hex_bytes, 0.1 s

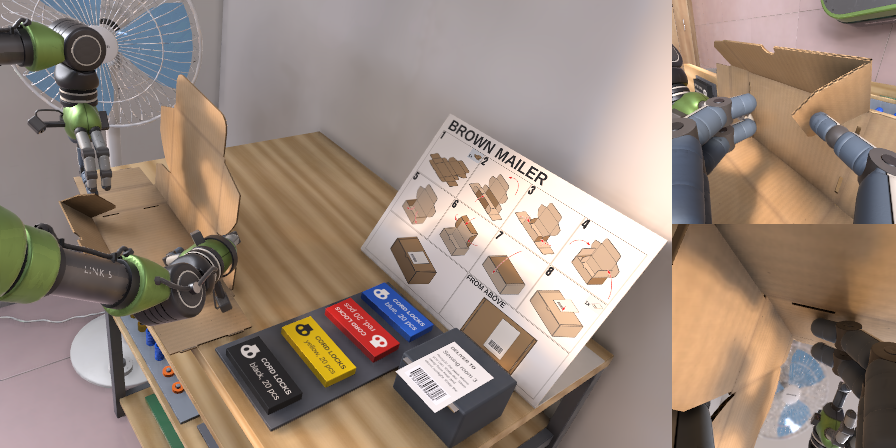R -137 619 788, -25 51 82, -82 34 -46, 45, tips 0 -31 146, 12 30 146, -12 30 147. L -329 563 855, 35 70 -62, -40 71 58, 44, tips 0 30 145, 12 -31 146, -12 -31 146. Base. Camera 1433, 9 56 83, 99 -15 0

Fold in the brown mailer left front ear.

800800800800800800A0480080080080080080080080080080B8657A082979C7D3A57800800800800800800800800800800800800
